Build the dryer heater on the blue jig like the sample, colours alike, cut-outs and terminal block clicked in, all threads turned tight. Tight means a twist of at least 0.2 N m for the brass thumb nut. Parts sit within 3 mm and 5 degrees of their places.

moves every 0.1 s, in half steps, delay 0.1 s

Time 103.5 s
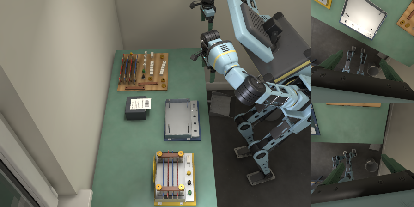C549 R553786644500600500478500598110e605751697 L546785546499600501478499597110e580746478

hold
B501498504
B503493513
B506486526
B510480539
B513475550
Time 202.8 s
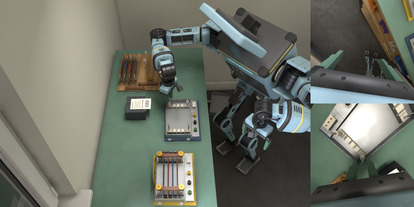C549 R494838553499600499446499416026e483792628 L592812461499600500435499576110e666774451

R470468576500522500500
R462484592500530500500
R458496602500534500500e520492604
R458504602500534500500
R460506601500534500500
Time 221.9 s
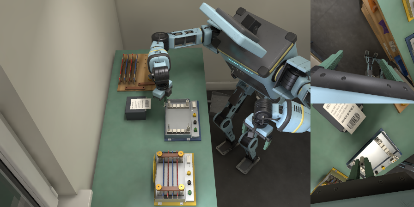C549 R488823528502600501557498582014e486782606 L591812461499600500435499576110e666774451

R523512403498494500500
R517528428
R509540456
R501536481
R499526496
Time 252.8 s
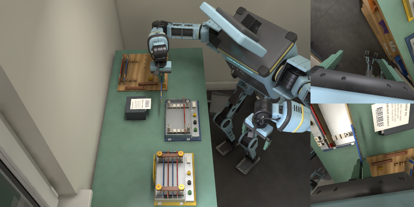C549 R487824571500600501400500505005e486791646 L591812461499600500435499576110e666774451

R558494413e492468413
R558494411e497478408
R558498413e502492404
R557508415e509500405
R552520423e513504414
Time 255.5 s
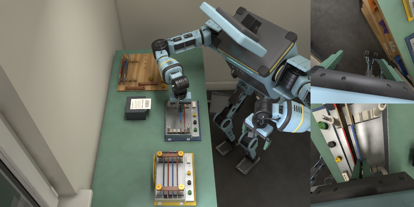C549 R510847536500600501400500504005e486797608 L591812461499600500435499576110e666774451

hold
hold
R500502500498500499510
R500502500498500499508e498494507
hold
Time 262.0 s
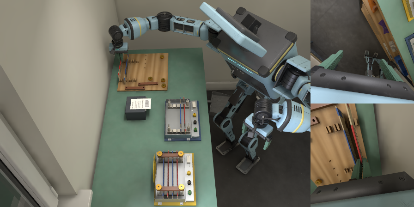C549 R421839640500600500400500505005e493789666 L591812461499600500435499576110e666774451

R554458437
R567474421e507492513
R573486415e501492504
R573492415
R573496413500498498500
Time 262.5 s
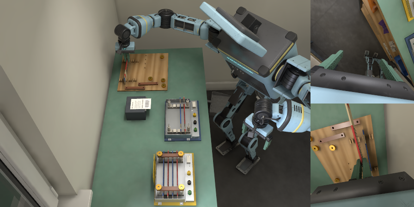C549 R435828622500600500400500505005e494787669 L591812461499600500435499576110e666774451

R573494413
R573494413
R573494413500500500500
R571494414e481492459
R571494414
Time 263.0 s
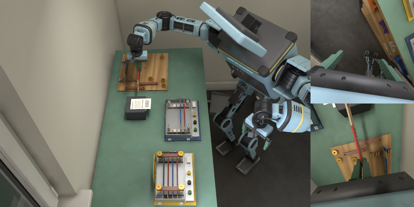C549 R454826598500600501400500505005e491787663 L591812461499600500435499576110e666774451

R571492416
R573494415
R571494414
R571494414
R571494416e487492425
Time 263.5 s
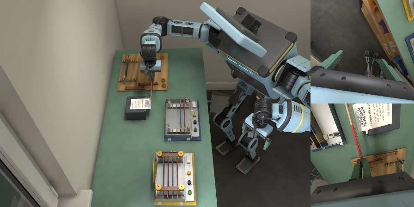C549 R473825575500600501400500505005e486787648 L591812461499600500435499576110e666774451

R573494415e490492422
R573494413498498500500e495490415
R571498414
R569502416
R567514421
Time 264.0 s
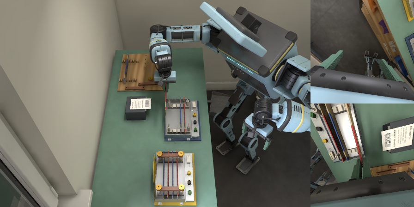C549 R492823551500600500400500504005e484785625 L591812461499600500435499576110e666773451

R550532438
R535550458
R516560481
R505560495e500524500
R500546500
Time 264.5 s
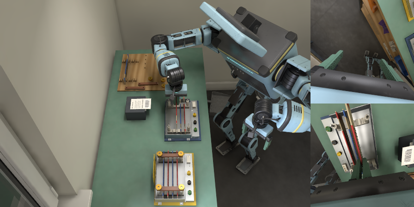C549 R504833536500600501400500504005e485790609 L591812461499600500435499576110e666774451

R498528500
R498514500
R500506500
R500502500
hold
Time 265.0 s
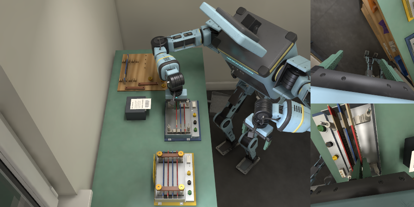C549 R504841536500600500400500504005e485793610 L591812461499600500435499576110e666774451

hold
hold
R500504498
R499510496500500498500
R499518496
R500524498
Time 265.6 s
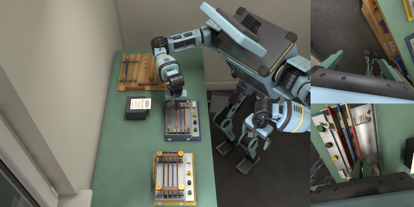C549 R504843536501600500400501504005e485793610 L591812461499600500435499576110e666774451

R500518500
hold
hold
R500508500
R500516500
R500520500
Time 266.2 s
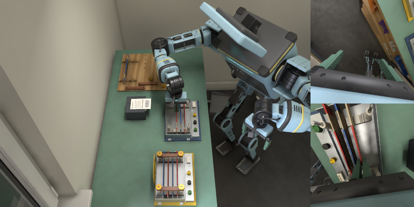C549 R504846536501600500400501504005e486795610 L591812461499600500435499576110e666774451

R500516500
hold
R500504500
hold
hold
R500504500500500500510
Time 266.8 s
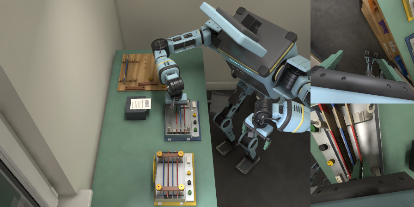C549 R504849536501600500400501504005e486797610 L592812461499600500435499576110e666774451

R500504500500500500508
hold
hold
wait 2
R500482500
R499464502
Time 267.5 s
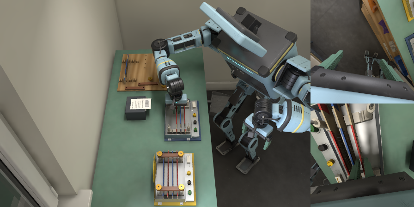C549 R504849536501600500400501504013e486797610 L591812461499600500435499576110e666774451

R496448507
R486442518502500500505e495466514
R467448541e491468544
R450462564
R442480579
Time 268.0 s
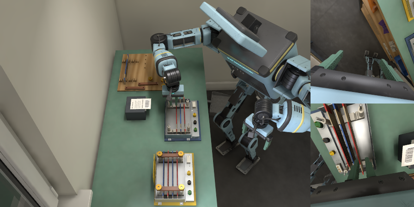C549 R499836542501600501400501504018e484790614 L592812461499600501435499576110e666774451

R437490584
R435496585
R435498585
R437498584e511492582
R437498584
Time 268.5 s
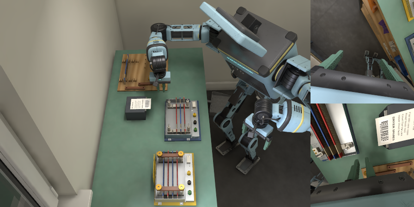C549 R482834565501600501400501504018e484790638 L591812461499600500435499576110e666774451

R434498583
R435500585500502500500
R435498585
R437498584
R436498582
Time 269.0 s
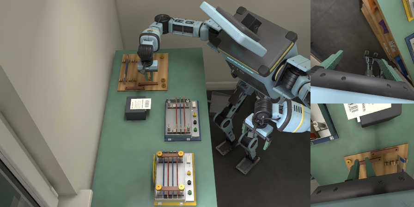C549 R465833589501600500400501504018e489789658 L591812461499600500435499576110e666773451

R436498582
R435498585
R435498585
R434498583
R436500582
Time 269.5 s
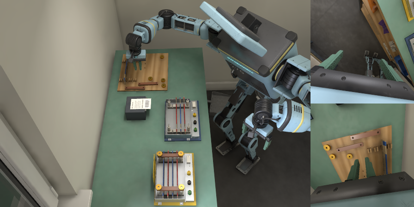C549 R448832612501600500400501504018e495789670 L591812461499600500435499576110e666773451

R435502585
R436504582e504494509
R439514577e501492504
R446524570
R461538549
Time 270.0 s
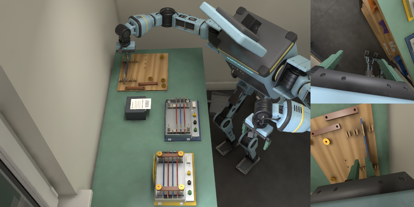C549 R432835634501600500400501505018e497788673 L592812461499600500435499576110e666774451

R480544526
R492536508
R499522502
R500512500
R500508500
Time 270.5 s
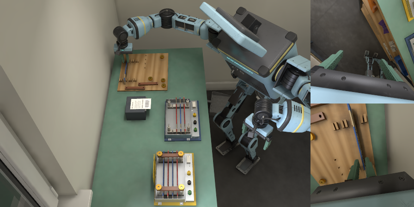C549 R428843640500600500400500504018e497789673 L591812461499600500435499576110e666774451

hold
hold
hold
R502508500500502500500
R502518500
R502526500
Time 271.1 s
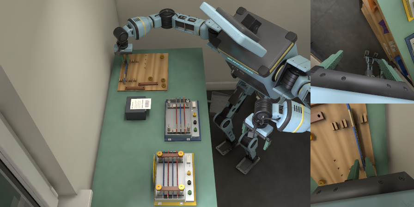C549 R428844640500600500400500505018e497790673 L591812461499600500435499576110e666774451

R500530498
R500526498
R500518500
R500508500
hold
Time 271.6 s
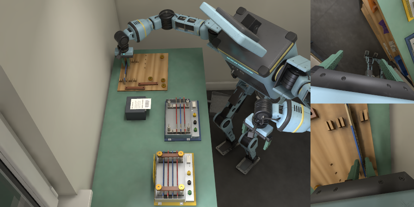C549 R428851640500600500400500505018e497791673 L591812461499600500435499576110e666774451

hold
R500500500500502500482
hold
hold
hold
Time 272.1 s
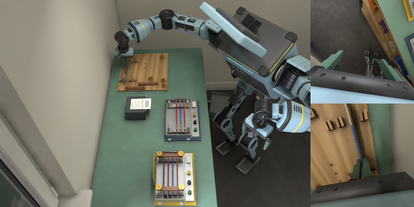C549 R428851639500600500400500506006e497791673 L591812461499600500435499576110e666774451

hold
hold
R500482500
R500462500
R507444488500500500500
R520438472
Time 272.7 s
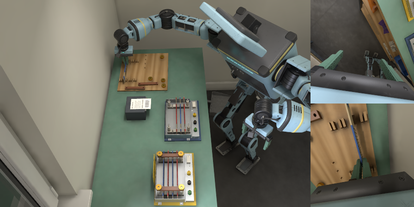C549 R428846639500600501400500506005e497791673 L591812461499600500435499576110e666774451

R539444449
R552456427
R561470414
R564480411
R564486411e486494479
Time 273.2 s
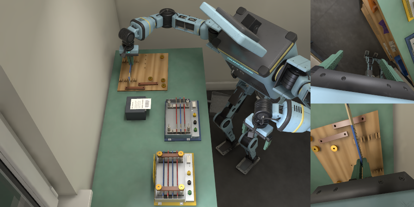C549 R440834622500600501400500506005e497789672 L591812461499600500435499576110e666774451

R564488411e485492475
R564486409500498500500
R564488411
R562486412
R562486412
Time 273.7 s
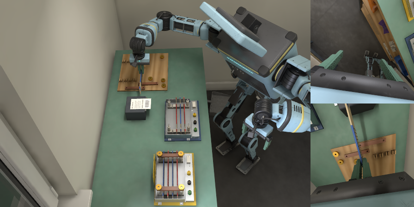C549 R457830597500600501400500505005e492788665 L591812461499600500435499576110e666774451

R564486409e476492440
R564488409
R562486412
R562486412
R562486412
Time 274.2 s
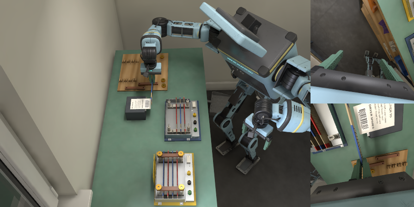C549 R474827572501600501400500505005e486787648 L591812461499600500435499576110e666774451

R564486409500498500500
R564488409e495490415
R562490412e501484413
R561500414
R558512419
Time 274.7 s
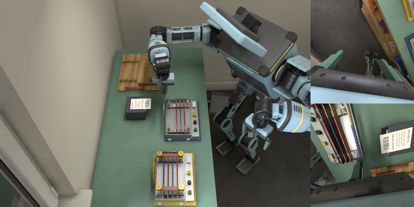C549 R490824548501600501400501504005e484785624 L591812461499600500435499576110e666773451

R542532440
R526548463498500500500
R511560485
R503558497
R500544500
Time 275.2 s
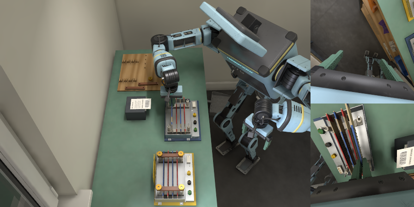C549 R498835536501600501400500505005e485789610 L591812461499600500435499576110e666773451

R500526500
R500514500
hold
R500502500
hold
